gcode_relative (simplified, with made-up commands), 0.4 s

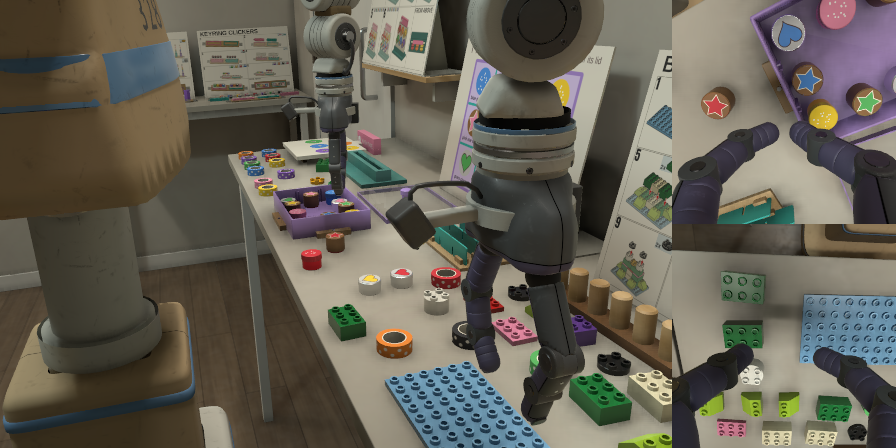R 313 -330 118, 0 0 -100, 0 100 0, 43, tips 0 -30 146, 0 29 146. L 361 292 89, 0 1 -100, 38 93 1, 7, tips 0 12 146, 0 -11 146. Base. Camera 111 -656 363, 23 91 -33, 96 -26 -5

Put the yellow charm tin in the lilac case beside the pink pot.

T1 G91 G1 X-0.1 Y-0.5 Z-0.1 A0.0 B0.0 C0.0 S43.2
T2 G91 G1 X-10.4 Y-98.0 Z0.4 A-0.1 B-0.1 C-7.7 S7.1
